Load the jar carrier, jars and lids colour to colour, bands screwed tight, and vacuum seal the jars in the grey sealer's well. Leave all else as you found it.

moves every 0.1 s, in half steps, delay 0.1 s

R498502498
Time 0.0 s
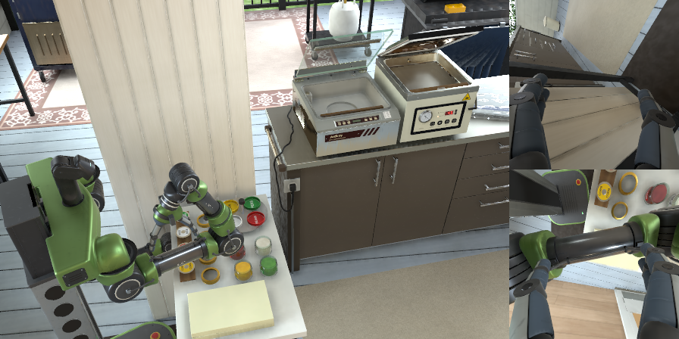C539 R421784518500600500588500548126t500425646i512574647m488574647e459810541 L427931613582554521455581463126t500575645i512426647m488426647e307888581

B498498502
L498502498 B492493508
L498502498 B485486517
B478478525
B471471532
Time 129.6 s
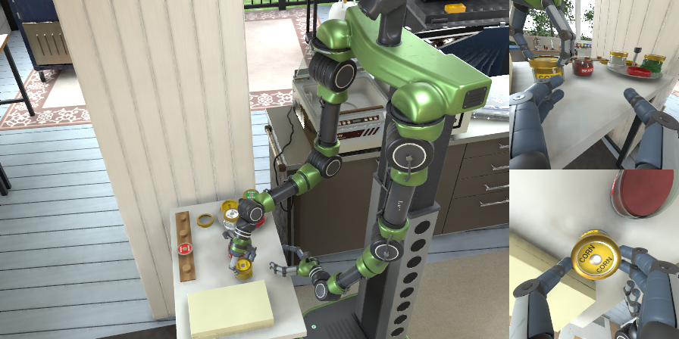C539 R472852545500600500558500581063t500462644i512542646m488541646e553783608 L507858559411501547547501588088t500553646i512448647m488448647e590783507

Rt500523495i500479497m500479497
R502500502t500508499i500493500m500493500
Rt500499500i500501500m500501500
R502500500500496500500t500498500i500502500m500502500
R502500500500474500500t500497500i500503500m500503500
R504500500500446500500t500497500i500504500m500504500
R502500500502416500500t500492500i500506500m500506500
R502500500500396500500t500494501i500503500m500503500
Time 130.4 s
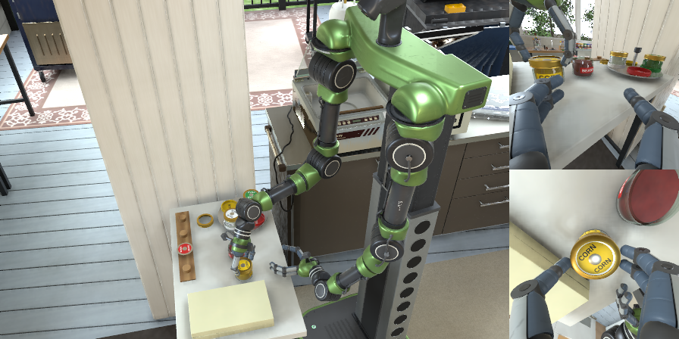C539 R473851545500600501541499591072t500457644i512546646m488545647e552783608 L507858559411501547547501589088t500553646i512448647m488448647e590783507

R500500500500386500500i500501500
R502502500498382498500i500499500
R502500498500380498500
R502500500500380498500
R502500500500382500500
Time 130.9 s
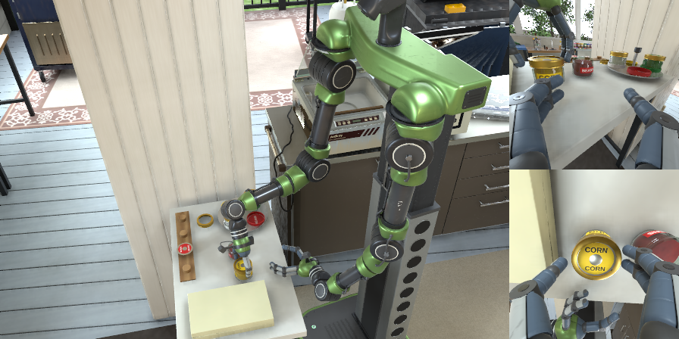C539 R473851545499600501455499589079t500452645i512548646m488548646e541782602 L507858559411501547547501589088t500553646i512448647m488448647e590783507

R504500502500384498500
R504500500500396498500
R504500500500414498500
R502500500500446498500
hold
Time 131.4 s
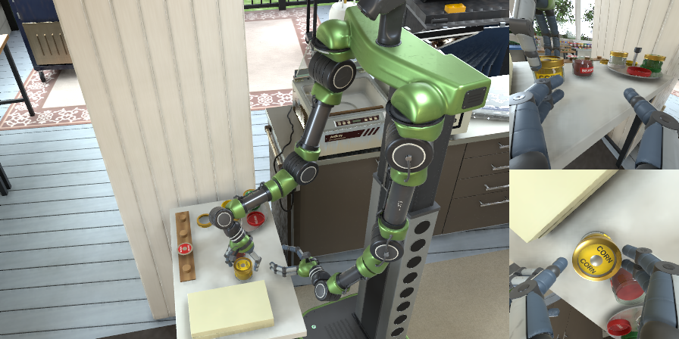C539 R473851545500600500405500530079t500452645i512548646m488548646e530778595 L507858559411501547547501589088t500553646i512448647m488448647e590783507

R502502502502492500500
R502502502
hold
hold
R498502504
R496504506
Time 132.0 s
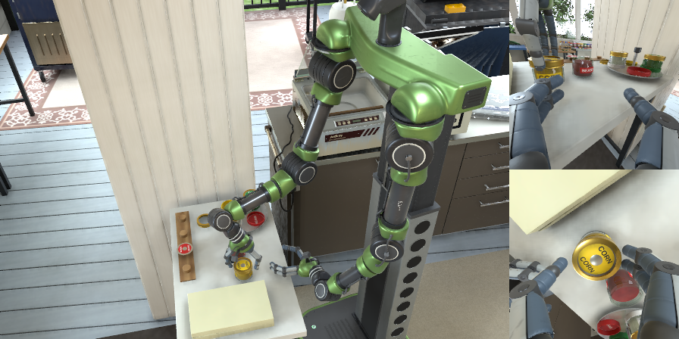C539 R473851546500600501403500523079t500452645i512548646m488548647e528778593 L507858559411501547547501588088t500553646i512448647m488448647e590783507

hold
hold
hold
Rt500504500i500495500m500496500
Rt500505500m500495500
Rt500505500i500494500m500495500
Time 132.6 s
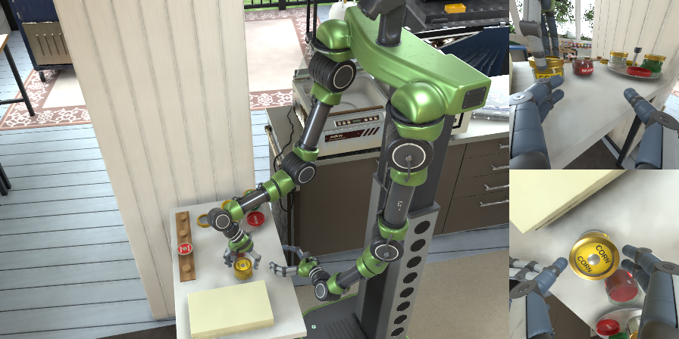C539 R472851546500600501403500524078t500452645i512547646m488547646e528777593 L507858559411501547547501589088t500553646i512448647m488448647e590783507

Rt500505500i500495500m500495500
Rt500505500i500495500m500495500
Rt500501500i500495500m500495500
Ri500499500m500499500
Rt500512498i500491499m500491499
Rt500525495i500482498m500483498
Rt500533492i500476496m500476496
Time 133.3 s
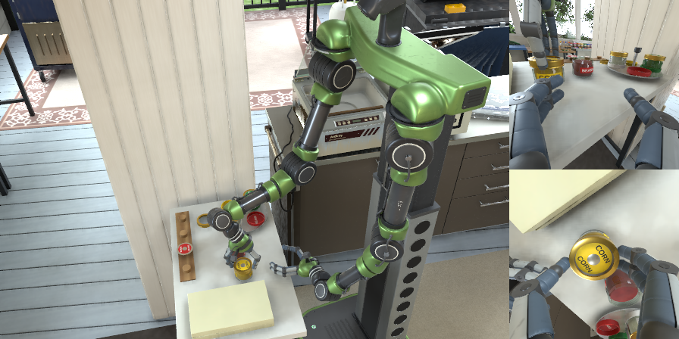C539 R473852546500600501403500524065t500459645i512541646m488540646e528777593 L507858559411501547547501588088t500553646i512448647m488448647e590783507

hold
R500506502t500532492i500473495m500474495
R500510502498504500500
R500510502498528500500
R502512500500554500500
R500512502500584500500
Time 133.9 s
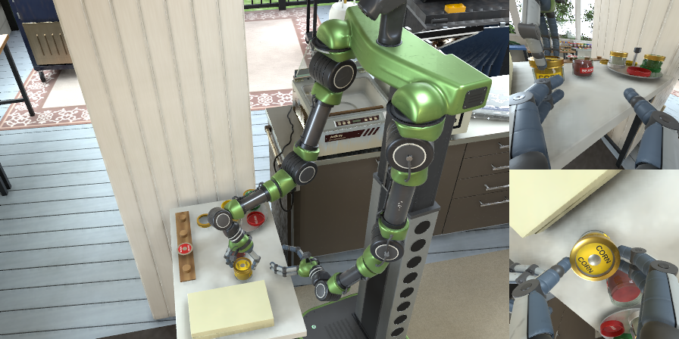C539 R472852546499600500405500532063t500460645i512540646m488540646e528778594 L507858559411501547547501588088t500553646i512448647m488448647e590783507

R500512502500604498500
R502512502498616498500
R502512502498620498500
R502512502498620500500
R502512502498620500500
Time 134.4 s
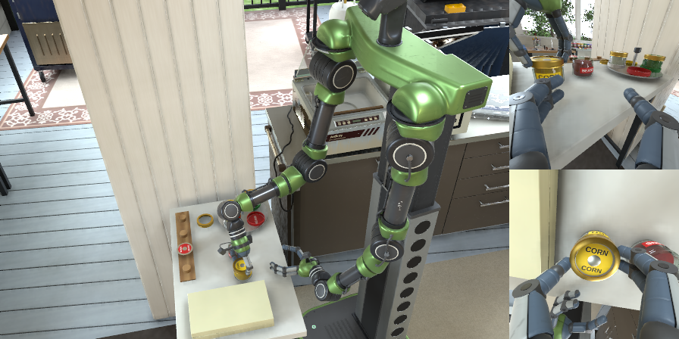C539 R472852546500600501458499591063t500460645i512540646m488540646e538781601 L507858559411501547547501588088t500553646i512448647m488448647e589783507

R502512504498620500500
R502512504498618500500
R502512502498606500500
R504510502496588500500
R504510502496556500500
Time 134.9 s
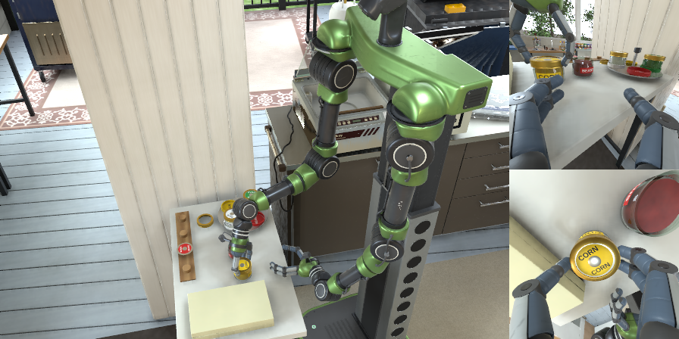C539 R472852546501600500543499590063t500460645i512540646m488540646e550783607 L507858559411501547547501588088t500553646i512448647m488448647e589783507

R504510502498528500500
hold
hold
R504510500
Rt500524495i500480497m500480497
R504506502t500508499i500493500m500493500
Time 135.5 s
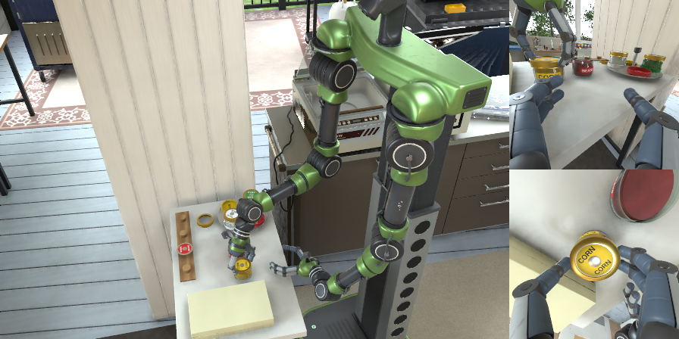C539 R472852546501600500558500581064t500459645i512540646m488540646e552783608 L507858559411501547547501588088t500553646i512448647m488448647e590783507

R504502502t500499500i500501500m500501500
Rt500498500i500502500m500502500
R504500500498496502500t500498500i500503500m500503500
R504500500500474502500t500497500i500504500m500504500
R504500500500446500500t500494500i500506500m500506500
R502500500500416500500i500504500m500504500
